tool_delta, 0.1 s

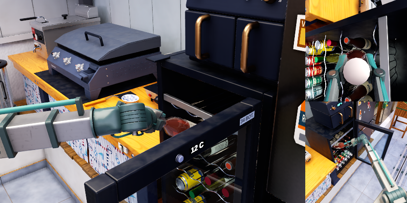R -5 504 977, 28 48 83, 44 -83 34, 31. Base. Camera 981, -2 41 91, 100 5 0

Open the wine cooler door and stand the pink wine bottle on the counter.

R507540488516500511469 B500500500
